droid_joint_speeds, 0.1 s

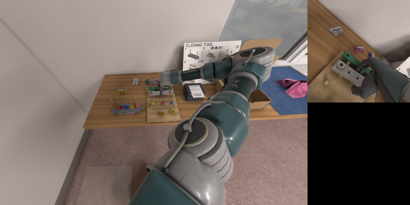R joints 53 102 -80 114 42 -55 88, 366 -545 35, -1 0 -100, 63 -77 -1, 45, tips 15 17 124, 24 77 125, 6 77 125, -10 40 66, -22 39 59. Torso joints 628. Base. Head -54 50. Camera 81 -92 569, 39 -50 -77, -80 -59 -2

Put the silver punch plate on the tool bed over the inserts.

[0.00, 0.00, 0.00, 0.00, 0.00, 0.00, 0.00, 0.53, 0.000, 0.000, 0.000, 0.000, 0.000, 0.000, 0.000, 0.000, 0.000, 0.000, 0.000, 0.000, 0.000, 0.000, 0.000, 0.000, 0.000, 0.000, 0.00, 0.00, 0.00]
